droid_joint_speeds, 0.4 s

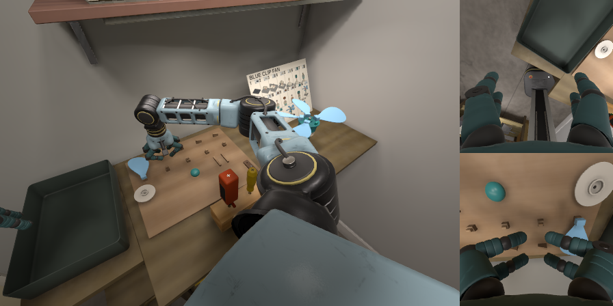R joints 65 61 -68 87 71 -85 -32, 537 -384 904, 13 -8 -99, 55 83 0, 22, tips 19 -19 109, 19 19 109, -19 19 109, -19 -19 109. L joints 106 18 -92 77 -76 96 -31, 510 46 1077, 0 0 -100, 0 -100 0, 112, tips 19 66 131, 19 -66 131, -19 -66 131, -19 66 131. Torso joints 700. Base. Head -62 45. Camera 93 -74 1403, 33 -62 -71, -88 -47 0

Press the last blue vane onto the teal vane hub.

[0.07, -0.77, -0.07, -0.88, -0.18, 0.16, -0.23, 0.81, 0.000, 0.000, 0.000, 0.000, 0.000, 0.000, 0.000, 0.000, 0.000, 0.000, 0.000, 0.000, 0.00, 0.00, 0.00, 0.01, 0.00, 0.00, 0.01, 0.00, 0.000, 0.000, 0.000, 0.000, 0.000, 0.000, 0.000, 0.000, 0.000, 0.000, 0.000, 0.000, 0.000, 0.000, 0.000, 0.000, 0.00, 0.00]
